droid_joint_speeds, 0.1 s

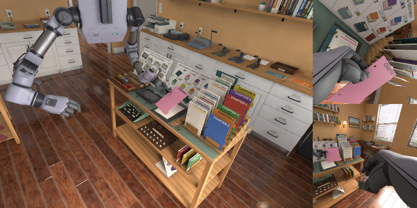R joints 14 44 97 102 -82 -25, 467 -303 331, -23 57 -79, 69 67 27, 23, tips 15 28 124, 22 66 125, 5 66 126, -11 40 65, -27 37 59. L joints -38 9 106 -61 -28 -146, 339 371 192, 100 2 -5, 5 -64 77, 0, tips 15 -43 124, 21 -53 125, 5 -52 125, -12 -43 55, -28 -40 51. Torso joints 628. Base. Camera 1240 -373 867, -68 47 -56, 52 85 8

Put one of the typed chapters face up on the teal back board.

[0.31, -0.75, 0.05, -0.50, -0.33, 0.18, 0.76, 0.000, 0.000, 0.000, 0.000, 0.000, 0.000, 0.000, 0.000, 0.000, 0.000, 0.000, 0.000, 0.000, 0.000, 0.000, 0.32, -0.31, -0.13, -0.91, -0.08, -0.37, 1.00, 0.000, 0.000, 0.000, 0.000, 0.000, 0.000, 0.000, 0.000, 0.000, 0.000, 0.000, 0.000, 0.000, 0.000, 0.000, 0.000, 0.000, 0.000, 0.00]
